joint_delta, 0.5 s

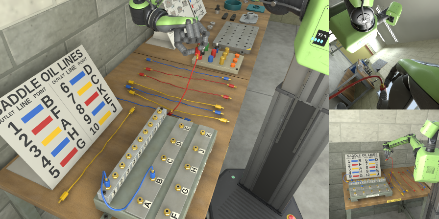R joints -18 98 106 75 55, 362 -245 368, 13 73 -68, -26 68 68, 3, tips 19 35 106, 19 59 108, 7 45 62, -10 43 55. Torso joints 807. Base. Camera 882 126 706, -55 -52 -65, -70 71 3

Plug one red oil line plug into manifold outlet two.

R499501498500499497t501509495i501492495m500500500r500500500 B500500512
